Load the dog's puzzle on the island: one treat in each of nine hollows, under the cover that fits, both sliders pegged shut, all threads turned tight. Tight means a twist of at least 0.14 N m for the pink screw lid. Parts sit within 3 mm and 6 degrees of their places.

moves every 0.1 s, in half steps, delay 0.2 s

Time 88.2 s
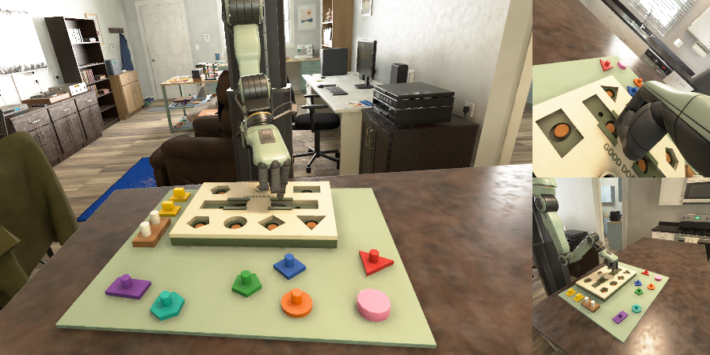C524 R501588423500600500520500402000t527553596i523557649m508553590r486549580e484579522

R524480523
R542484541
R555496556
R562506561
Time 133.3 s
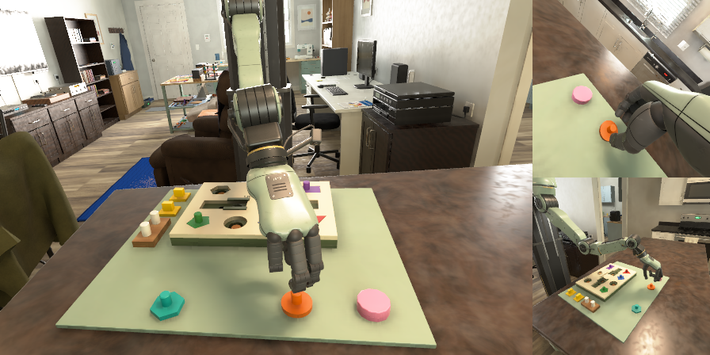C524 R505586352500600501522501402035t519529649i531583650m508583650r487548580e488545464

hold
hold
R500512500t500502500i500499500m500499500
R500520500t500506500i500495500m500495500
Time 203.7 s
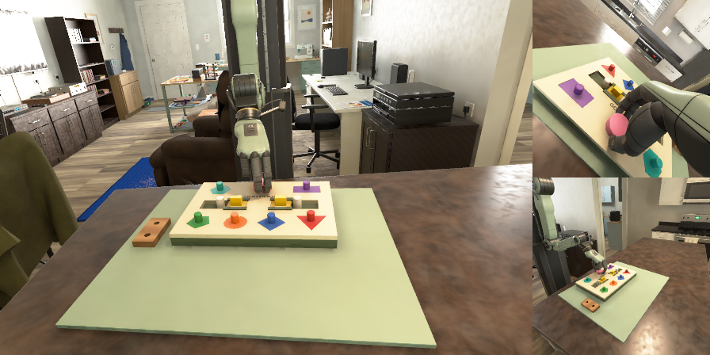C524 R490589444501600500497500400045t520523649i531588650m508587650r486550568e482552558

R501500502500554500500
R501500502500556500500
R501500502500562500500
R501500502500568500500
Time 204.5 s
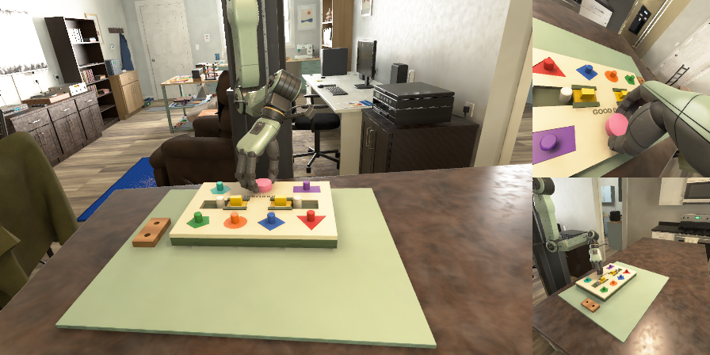C524 R491590445500600500417500445045t520523649i531588650m508587649r486552567e483554540

R502500499502520499500
hold
hold
Rt501506499i499496499m500497499
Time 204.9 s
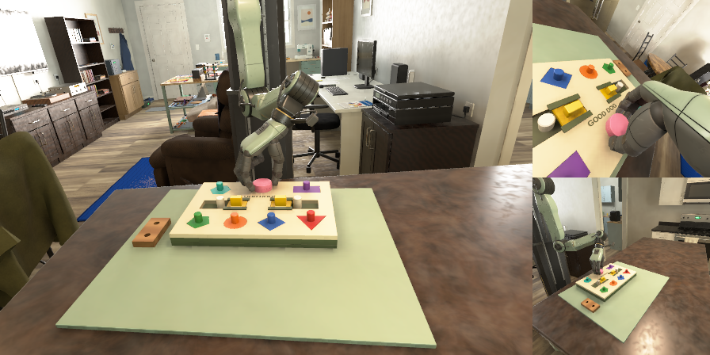C524 R491590445500600500403500475045t519523649i531588650m508587650r486552567e486553533

R500500500500498500500t500501500i500499500m500499500
Rt500499500i500501500m500501500
R501500502500490500500
R500500500500460500500t500499500i500501500m500501500
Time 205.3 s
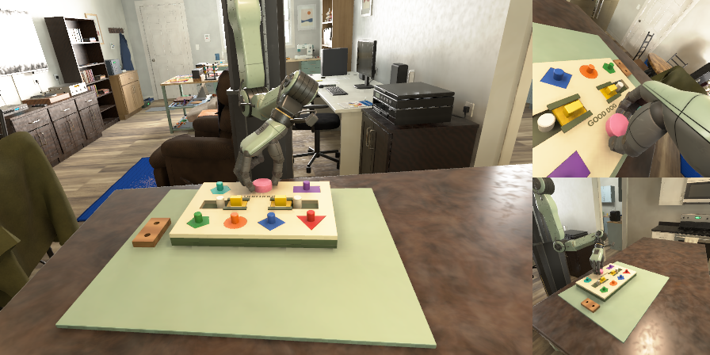C524 R491590445500600500404500474047t519522649i531588650m509588650r486552567e486553534

R500500500500428500500i500501500m500501500
R498500501500418500500t500495500i500504500m500505500
R498500501499424498500t500496500i500505500m500506500r500498505
R500500500499430498500t500497500r500496508
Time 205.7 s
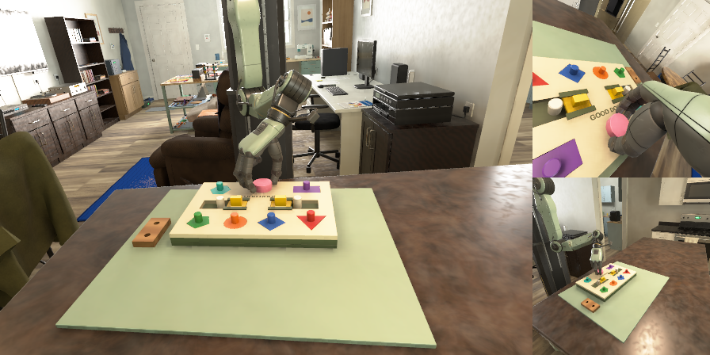C524 R491590445500600501415500447049t519521649i531590650m508589650r486552567e483554541

R499500498497436499500i499501500m500501500r500497508
R499500498497442499500r500499506
R500498500497444499500r500500505
R500500500499444498500
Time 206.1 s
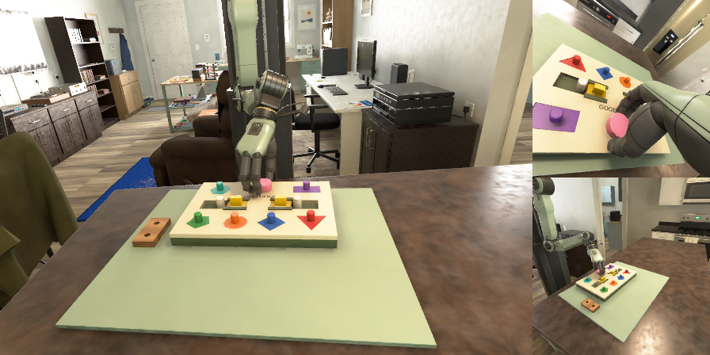C524 R491590445500600501455501411058t519518649i531594650m509595650r486549575e480553554

R497500499500446500500
R499500498500446500500
R499500498499446498500
R500500500499446498500
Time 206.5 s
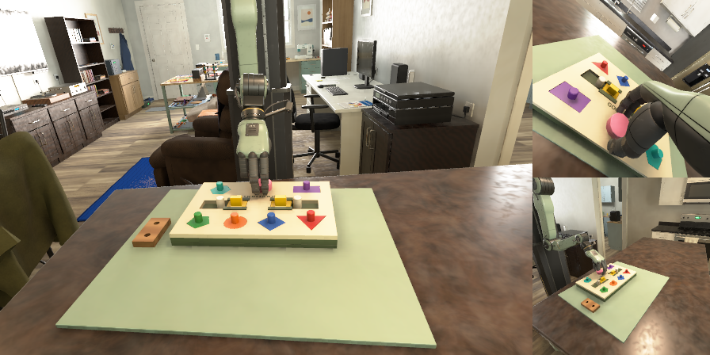C524 R491590444500600500497500400058t519518649i530594650m508594650r486549579e482552558

R500500500500444500500
R500500500500440500500
R499500498500438500500
R499500498502434499500
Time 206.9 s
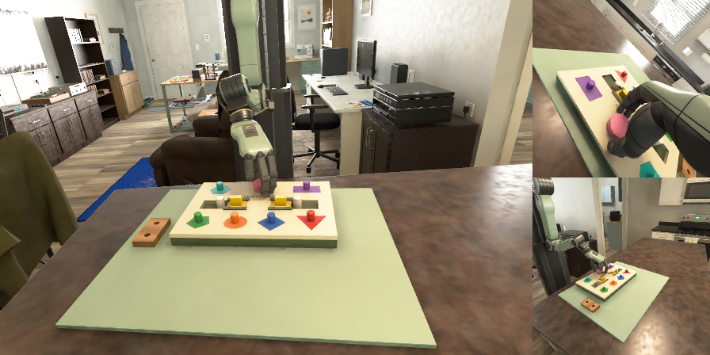C524 R491590444500600500538500408058t519518649i530594650m508594650r486549579e484553553

R499500498503424501500
R499500498503416501500
R502500499502410499500
R500500500502414499500
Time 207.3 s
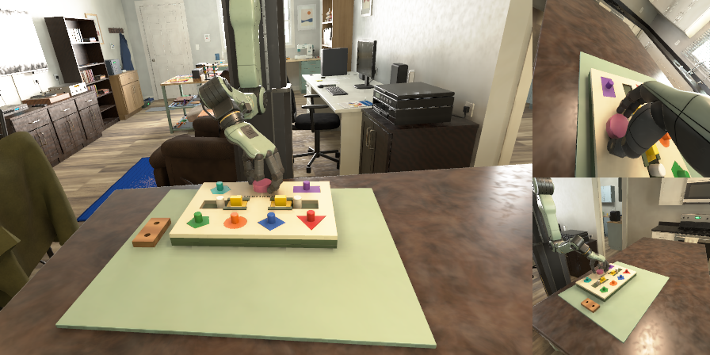C524 R491590444500600499579500439058t519518649i530594650m508594650r486549579e482554540

R500500500503448501500
R500500500503482501500
hold
hold
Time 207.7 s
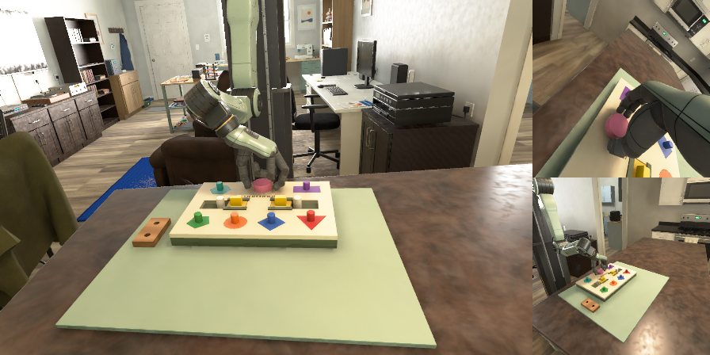C524 R491590444500600499600500491058t519518649i530594650m508594650r486549579e478552523

hold
hold
R502500499500502500500t500504500i500496500m500496500
Rt500505500i500495500m500495500
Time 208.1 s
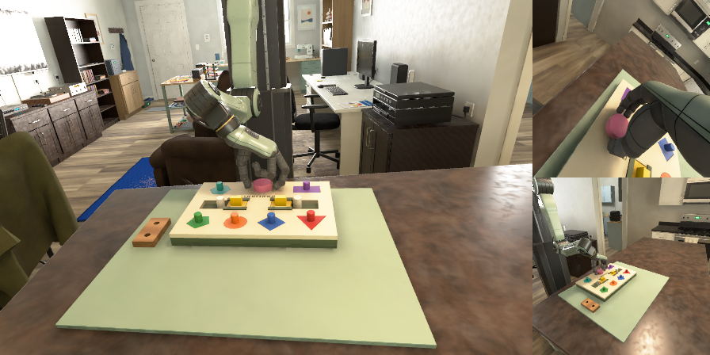C524 R491590444500600500600500493058t519518649i530594650m508594650r486549579e478552523

R501500502500502500500t500505500i500495500m500495500
R498500501500504500500t500505500i500494500m500495500
R500500500500504500500t500499500i500494500m500495500
R500500500500506500500i500499500m500498500
